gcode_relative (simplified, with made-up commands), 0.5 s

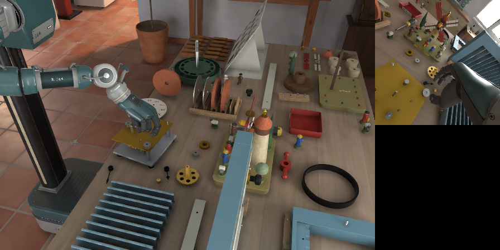R 618 -267 956, 1 0 -100, 100 -3 1, 31, tips 14 24 124, 24 70 126, 6 70 126, -10 40 66, -22 39 59. Base. Camera 969 -1024 1622, -21 76 -62, 97 25 -2

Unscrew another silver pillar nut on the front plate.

G91 G1 X-2.8 Y-1.9 Z-21.0 A0.0 B0.0 C0.0 S31.1
